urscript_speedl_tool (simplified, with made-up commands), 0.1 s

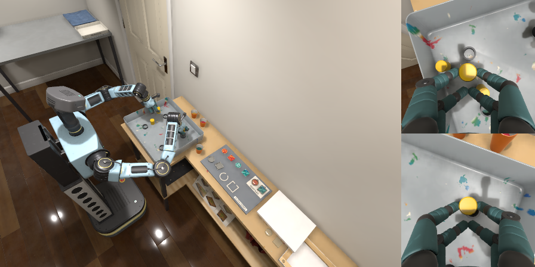R -46 1112 862, 18 94 30, 86 0 -50, 25, tips 19 -20 130, 19 21 131, -19 7 127, -19 -7 127. L -239 1080 1011, 33 93 13, 35 1 -94, 25, tips 19 20 131, 19 -21 131, -19 -7 127, -19 8 127. Base. Camera 1174, 6 79 60, 100 -8 0

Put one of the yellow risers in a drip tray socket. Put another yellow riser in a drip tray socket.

right: speedl(in_tool([-0.014, 0.004, 0.011, 0.00, 0.00, 0.00]), a=5)
right: rq_move(232)
right: set_thumb([0.000, 0.000, 0.000])
right: set_index([0.000, 0.000, 0.000])
right: set_middle([0.000, 0.000, 0.000])
right: set_ring([0.000, 0.000, 0.000])
left: speedl(in_tool([-0.181, 0.119, -0.062, -0.24, 0.03, 0.66]), a=5)
left: rq_move(233)
left: set_thumb([0.000, 0.000, 0.000])
left: set_index([0.000, -0.018, 0.010])
left: set_middle([0.000, -0.015, -0.003])
left: set_ring([0.000, 0.025, 0.019])
set_base([0.000, 0.000, 0.00])
